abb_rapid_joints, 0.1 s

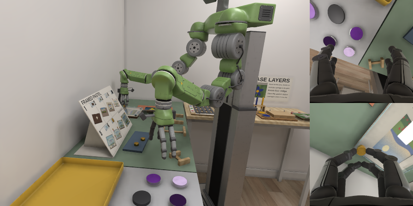R joints 35 37 17 41 147 113 -4, 564 -510 50, 7 3 -100, -39 92 0, 20, tips 19 -18 147, 18 18 146, -18 7 143, -18 -7 143. L joints 31 -24 78 61 63 -152 133, 411 392 139, 0 0 -100, 17 -98 0, 126, tips 18 74 147, 18 -74 147, -18 -74 147, -18 74 147. Torso joints 735. Base. Camera 549 1036 478, -16 -95 -26, -99 15 4
T_ROB_R: MoveAbsJ [34.6,36.7,16.6,41.3,146.9,112.6,-4.2], vmax, fine, tool0;
T_ROB_R: g_MoveTo 19.6;
T_ROB_R: Set_thumb [18.7,-17.5,146.8];
T_ROB_R: Set_index [18.4,18.1,146.3];
T_ROB_R: Set_middle [-18.4,6.5,142.8];
T_ROB_R: Set_ring [-18.4,-7.0,143.1];
T_ROB_L: MoveAbsJ [30.7,-23.8,77.8,60.6,63.4,-151.9,132.7], vmax, fine, tool0;
T_ROB_L: g_MoveTo 126.1;
T_ROB_L: Set_thumb [18.4,74.0,146.6];
T_ROB_L: Set_index [18.4,-74.1,146.5];
T_ROB_L: Set_middle [-18.4,-74.1,146.5];
T_ROB_L: Set_ring [-18.4,74.1,146.5];
Set_torso [734.7];
Set_base [0.0,0.0,0.0];

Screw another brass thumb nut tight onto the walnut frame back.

T_ROB_R: MoveAbsJ [34.6,37.4,14.0,43.8,146.0,111.4,25.6], vmax, fine, tool0;
T_ROB_R: g_MoveTo 5.1;
T_ROB_R: Set_thumb [18.8,-7.8,143.4];
T_ROB_R: Set_index [18.4,5.4,141.9];
T_ROB_R: Set_middle [-18.4,4.7,141.7];
T_ROB_R: Set_ring [-18.4,-4.1,142.0];
